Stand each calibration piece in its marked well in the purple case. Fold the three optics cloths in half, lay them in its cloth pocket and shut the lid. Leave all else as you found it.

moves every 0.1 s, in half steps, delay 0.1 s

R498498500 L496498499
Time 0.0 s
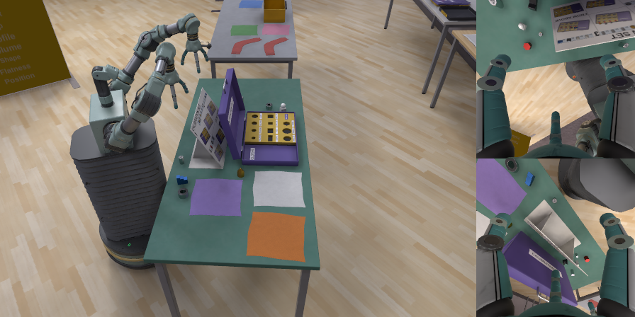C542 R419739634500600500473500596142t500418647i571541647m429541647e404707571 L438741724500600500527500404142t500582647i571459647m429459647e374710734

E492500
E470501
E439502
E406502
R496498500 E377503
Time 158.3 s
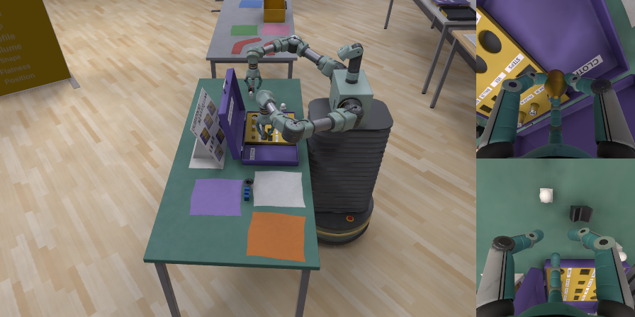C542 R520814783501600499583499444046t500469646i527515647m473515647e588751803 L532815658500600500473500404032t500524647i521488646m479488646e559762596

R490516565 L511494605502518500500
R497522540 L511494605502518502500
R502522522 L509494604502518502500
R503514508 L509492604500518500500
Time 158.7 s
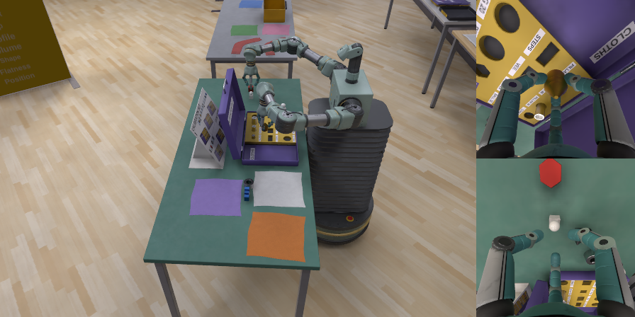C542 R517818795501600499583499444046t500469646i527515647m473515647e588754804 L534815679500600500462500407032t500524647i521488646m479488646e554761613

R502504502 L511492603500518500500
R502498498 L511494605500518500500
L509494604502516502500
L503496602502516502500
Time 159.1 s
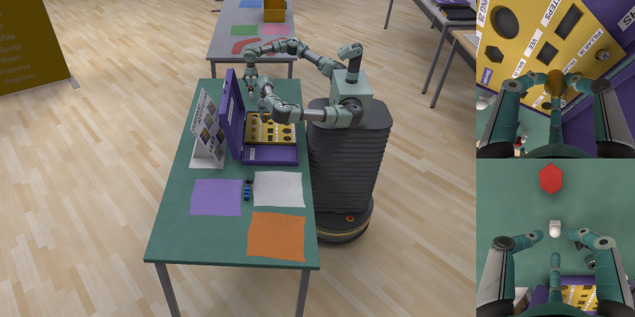C542 R517820796501600500583499444046t500469646i527515647m473515647e588755804 L535815698501600500452500413032t500524647i521488646m479488646e552760633

L495496597502516502500
L474500590
L456502583
L443508576
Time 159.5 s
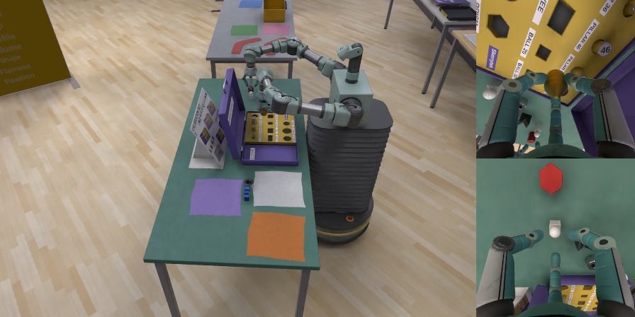C542 R517820796501600500583499444046t500469646i527515647m473515647e588755804 L532815717500600500444500417032t500524647i521488646m479488646e555760652

L443516568
L455530547
L474540524500500502500
L488540507
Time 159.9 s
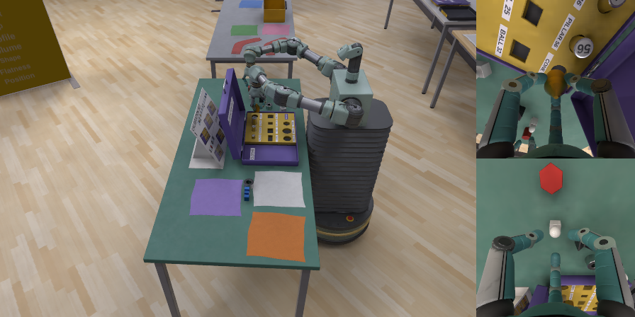C542 R517820796501600500583499444046t500469646i527515647m473515647e588754804 L523820729501600500444500417032t500524647i521488646m479488646e559763668

L498534498
L500518496
hold
L504496498i481513489m518513489
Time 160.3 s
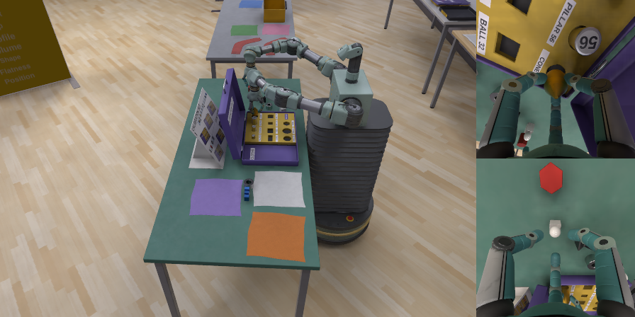C542 R517820796501600500583499444046t500469646i527515647m473515647e588754804 L521826729500600500444500417032t500524647i521488646m479488646e559767669

hold
hold
hold
hold
R502496496 L504494494
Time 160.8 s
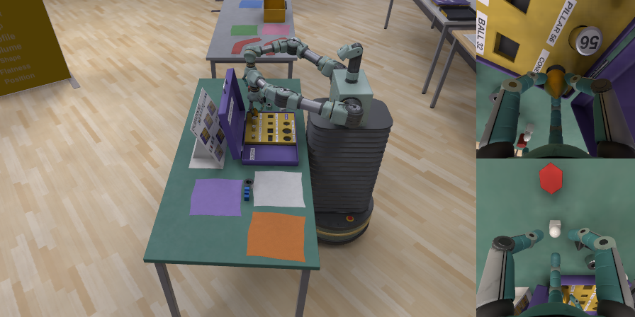C542 R517820796501600500583499444046t500469646i527515647m473515647e588754804 L521826730500600500444500417032t500524647i521489646m479489646e559767669

R502496494 L503494492
L503494492
R504496494
hold
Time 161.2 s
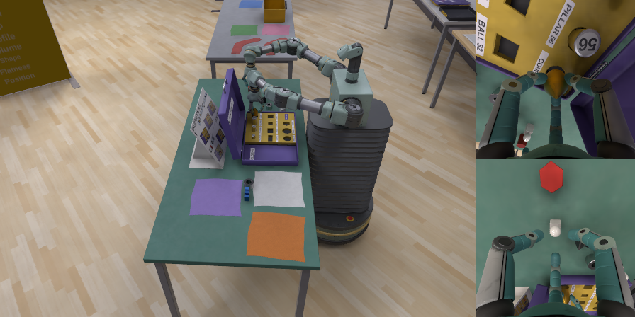C542 R517820795501600500583499444046t500469646i527515647m473515647e587754804 L521826729500600500444500417032t500524647i521489646m479489646e559766668

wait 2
L504496496
L504500496
L504502496
L506504496
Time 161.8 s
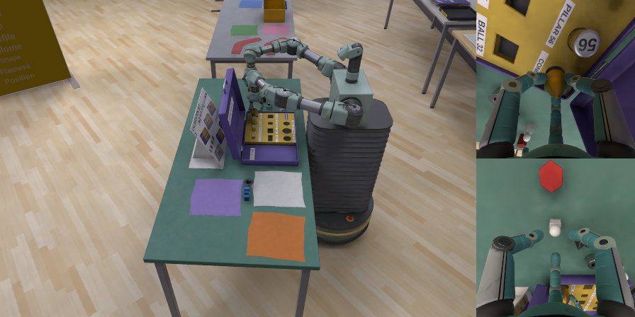C542 R517820795501600500583499444046t500469646i527515647m473515647e588754804 L521827729500600500444500417032t500524647i521489646m479489646e559767668

L506504496
L506504496
L504504496
L504506496
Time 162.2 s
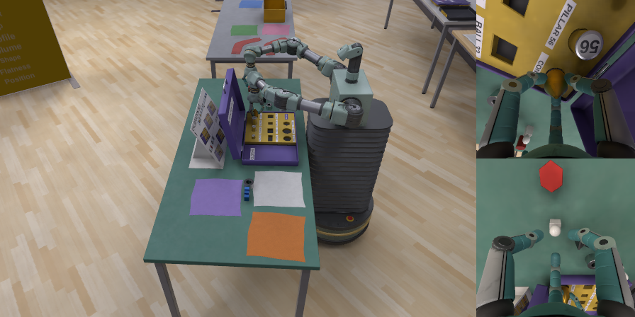C542 R517820795501600500583499444046t500469646i527515647m473515647e588754804 L522828729500600500444500417032t500524647i521489646m479489646e559768667

L504506498
L504506498
L504506498
L504508496
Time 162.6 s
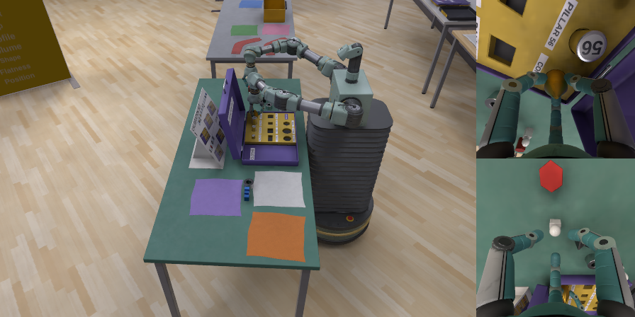C542 R517820795501600500583499444046t500469646i527515647m473515647e588754804 L522830729500600500444500417032t500524647i520489646m479489646e559769668

L504506496
L504502496
L504502496
L504502496
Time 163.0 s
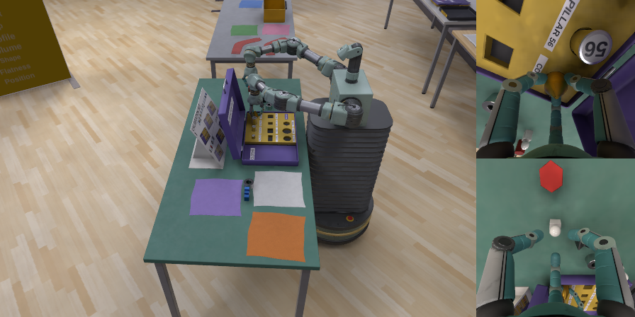C542 R517820795501600500583499444046t500469646i527515647m473515647e588754804 L522832729500600500444500417032t500524647i520488646m479489646e559770668

L504502496t500482492i482514490m519513490
L504494496
hold
hold
hold
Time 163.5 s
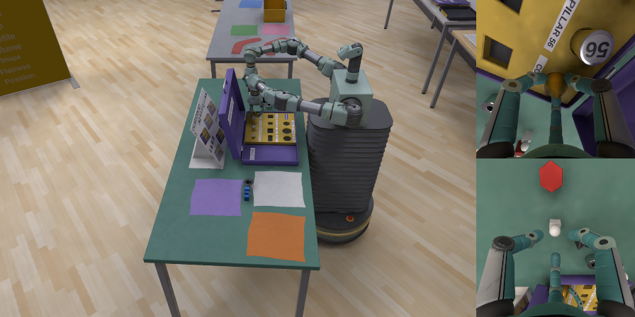C542 R517820795501600500583499444046t500469646i527515647m473515647e588754804 L522832729500600500444500417032t500524647i520488646m479489646e559770668

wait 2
Lt500484493i484513491m517511491
Lt500493498i493506497m508505497
Lt500501500i501500500m499500500
L504494496t500502500i501499500m499499500
L504494496t500503500i502499500m498499500
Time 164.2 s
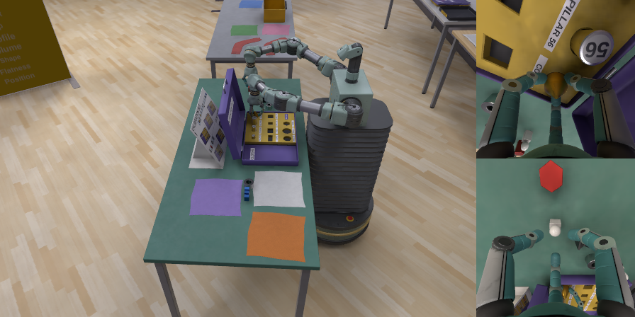C542 R517820795501600500583499444046t500469646i527515647m473515647e588754804 L522832729500600500444500417035t500525647i522488647m477488647e558770667

Lt500504500i503498500m498499500
Lt500505500i505497500m496497500
hold
Lm498498500
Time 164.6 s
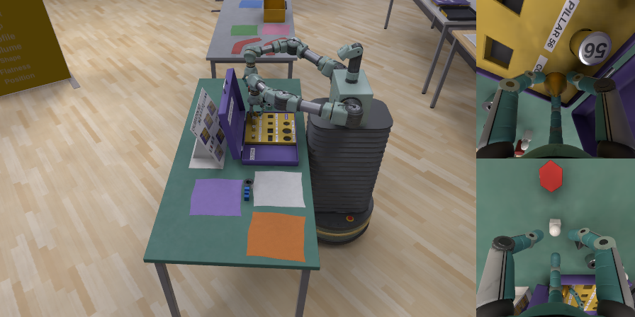C542 R517820795501600500583499444046t500469646i527515647m473515647e587754804 L522832728500600500444500417044t500530647i525486647m474485647e558770667

L504498498
L504498500
hold
L504498498
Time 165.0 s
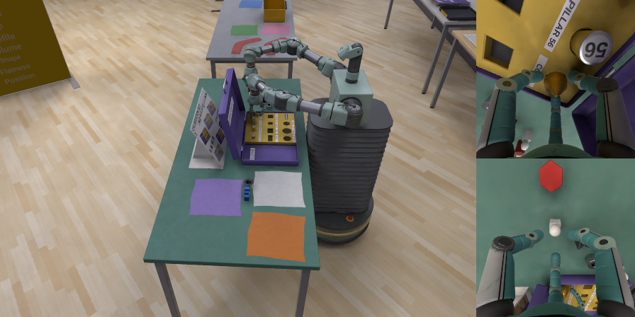C542 R517820795501600500583499444046t500469646i527515647m473515647e587754804 L522832729500600500444500417047t500531647i527484647m472484647e559770668

hold
hold
L504476496t500502500i501499500m499499500
L506454496
L511426489i501499500
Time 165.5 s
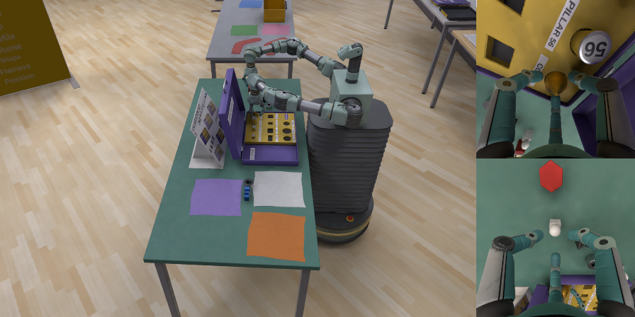C542 R517820795501600500583499444046t500469646i527515647m473515647e587754804 L522829729500600500444500417049t500533647i528484647m472484647e559768668

L518418477
L531426452500496500500
L543448429500492500500
L554466410500490498500
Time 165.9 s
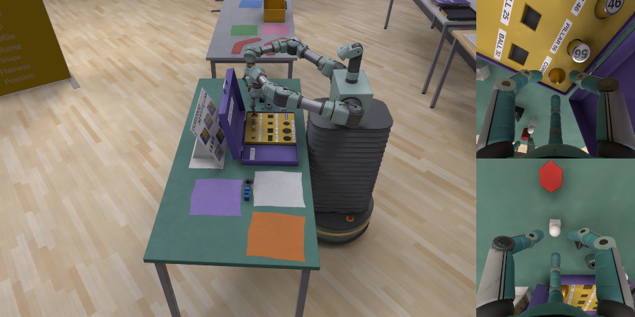C542 R517820795501600500583499444046t500469646i527515647m473515647e587754804 L526816722499600500446500416050t500533647i528483647m471483647e556759657

L555476402500490498500
L545482397500490498500
L531488394500490498500
L514492389500490498500
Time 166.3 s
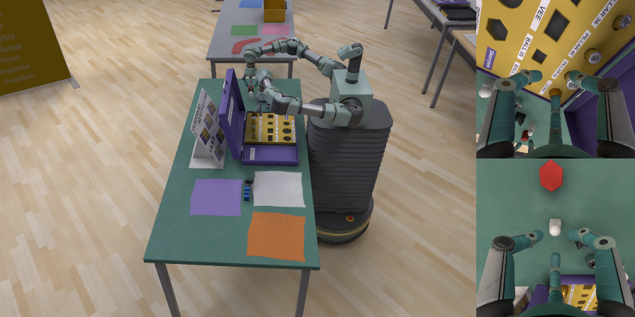C542 R517820795501600500583499444046t500469646i527515647m473515647e587754804 L534813703500600500452500412050t500533647i528483647m471483647e553757635

L502496386500490498500
L494498382500490500500
L492500382500492500500
L490500382498492500500
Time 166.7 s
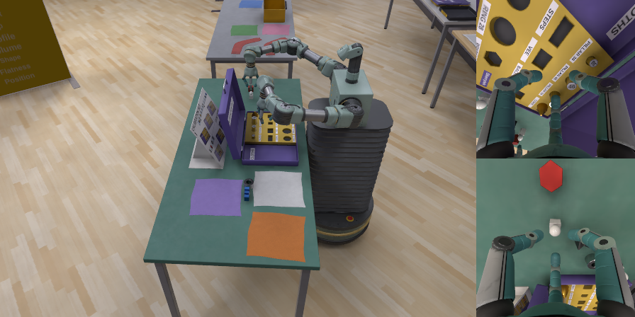C542 R517820795501600500583499444046t500469646i527515647m473515647e587755804 L534812682499600501457501410050t500533647i528483647m471483647e555758614

L492500384498490498500
R504500498 L492498384498490498500
R502504498 L492500384500490500500
R502510498 L490500384500492500500
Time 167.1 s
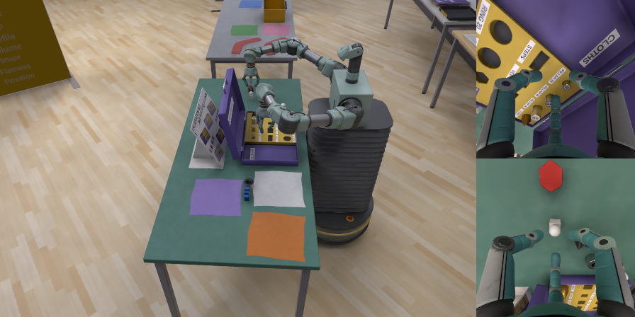C542 R517820795501600500583499444046t500469646i527515647m473515647e588755804 L532813661500600500463500407050t500533647i528483647m471483647e560758596

R502514498 L490500384500490500500
R504518498 L492498384500490500500
R504518498 L492498382500490500500
R504516498 L492498384498492500500
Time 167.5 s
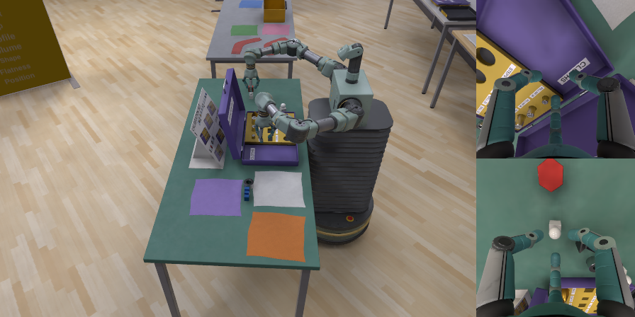C542 R517824795501600500583499444046t500469646i527515647m473515647e587757805 L530813639500600501469501405050t500533647i528483647m471483647e569758580

R502516498 L490500384498492500500
R502518498 L490500384498490500500
R502518500 L490500384500490500500
R502518500 L490498386500490500500
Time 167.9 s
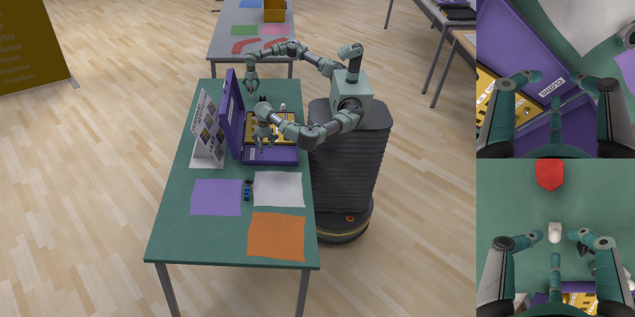C542 R517828795501600500583499444046t500469646i527515647m473515647e587759805 L527813618500600500474500403050t500533647i528483647m471483647e579759569

R504516500 L488500387500492500500
R504516498500502502500 L480500389498492500500
R502512500 L470504392498492500500
R502508500 L461504394498492500500
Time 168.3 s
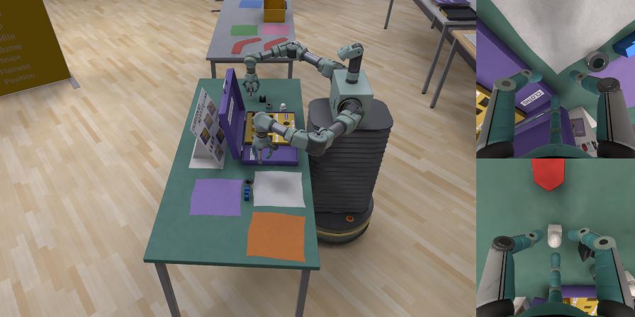C542 R517831795500600500583500444046t500469646i527515647m473515647e587761805 L524814597500600500479501402050t500533647i528483647m471483647e585760562

R502504500 L455506397500492500500
R502502500 L453506397500492502500
L453508397498492502500
L453508397498492502500
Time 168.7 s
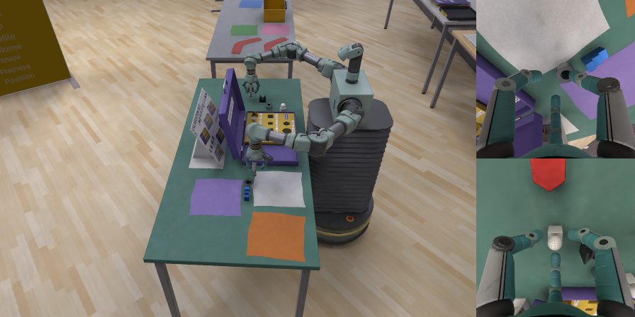C542 R517832795500600500583500444046t500469646i527515647m473515647e587761805 L515816577500600501485501401050t500533647i528483647m471483647e584761563

L453508401498492500500
L460514417498494500500
L470520438498496500500
L481524459
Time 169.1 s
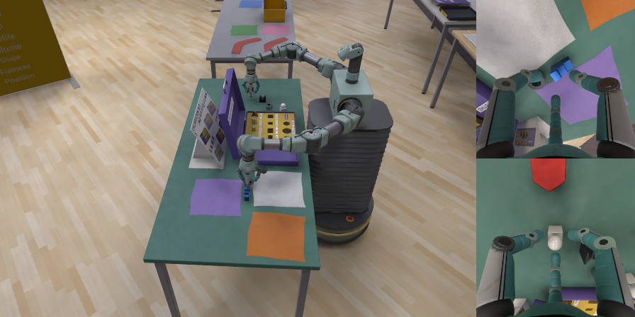C542 R517832795500600500583500444046t500469646i527515647m473515647e587761805 L507819561501600501489501401050t500533647i528483647m471483647e577762570

L490524477498498502500
L495516490
hold
hold
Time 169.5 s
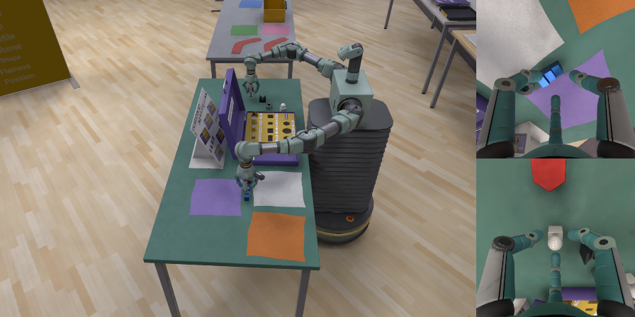C542 R517832795500600500583500444046t500469646i527515647m473515647e587761805 L505822558500600500489500401050t500533647i528483647m471483647e575764572

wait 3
R504498502 L504496504
hold
hold
R502498502 L504496504
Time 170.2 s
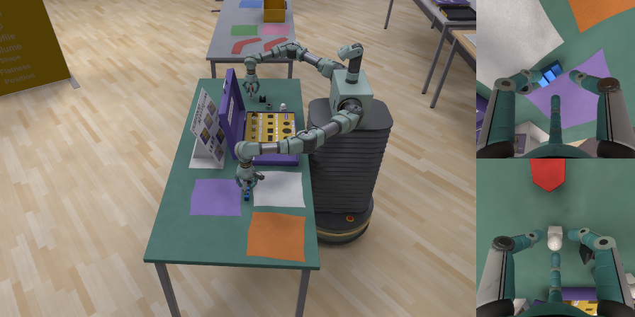C542 R518832795500600500583500444046t500469646i527515647m473515647e587761805 L505822558500600500489500401050t500533647i528483647m471483647e575764572

hold
hold
hold
R502498500500498500500 L504504502
L504514502
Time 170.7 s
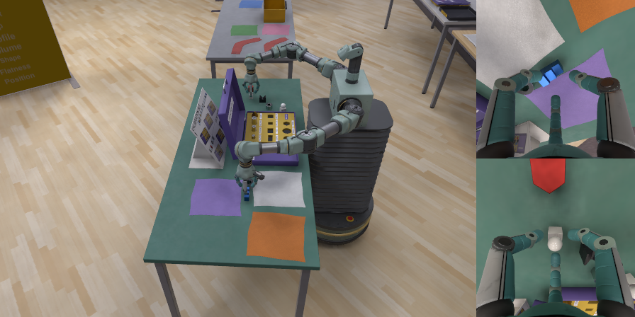C542 R517832795500600500583500444046t500469646i527515647m473515647e587761805 L505822558500600500489500401050t500533647i528483647m471483647e575764571

L504528502
L502536502
L502540502
L504540502
